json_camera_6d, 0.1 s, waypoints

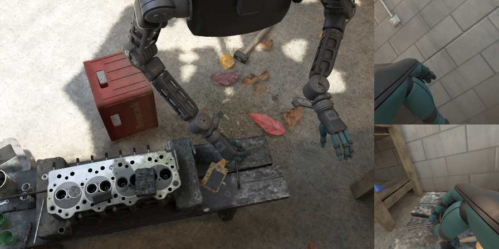R 226 108 1494, 74 18 65, 26 81 -52, 3, tips 14 37 123, 24 53 125, 7 57 125, -10 42 56. L 488 88 1253, 19 93 32, -19 -29 94, 96, tips 15 12 123, 21 -106 124, 4 -106 125, -13 -107 122. Base. Camera 1432, 0 -46 -89
{"right": {"position": [0.226, 0.108, 1.494], "rotation": [0.625, -0.552, -0.552, 0.262, 0.815, -0.518], "gripper": 0.003, "thumb": [0.014, 0.037, 0.123], "index": [0.024, 0.053, 0.125], "middle": [0.007, 0.057, 0.125], "ring": [-0.010, 0.042, 0.056]}, "left": {"position": [0.488, 0.088, 1.253], "rotation": [-0.963, 0.241, -0.124, -0.193, -0.288, 0.938], "gripper": 0.096, "thumb": [0.015, 0.012, 0.123], "index": [0.021, -0.106, 0.124], "middle": [0.004, -0.106, 0.125], "ring": [-0.013, -0.107, 0.122]}, "base": [0.000, 0.000, 0.000]}

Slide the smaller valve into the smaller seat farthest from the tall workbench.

{"right": {"position": [0.224, 0.093, 1.466], "rotation": [0.623, -0.549, -0.557, 0.260, 0.817, -0.515], "gripper": 0.000, "thumb": [0.017, 0.049, 0.120], "index": [0.022, 0.047, 0.122], "middle": [0.006, 0.053, 0.123], "ring": [-0.010, 0.042, 0.056]}, "left": {"position": [0.488, 0.087, 1.253], "rotation": [-0.962, 0.245, -0.122, -0.193, -0.290, 0.937], "gripper": 0.096, "thumb": [0.015, 0.012, 0.123], "index": [0.021, -0.106, 0.124], "middle": [0.004, -0.106, 0.125], "ring": [-0.013, -0.107, 0.122]}, "base": [0.000, 0.000, 0.000]}
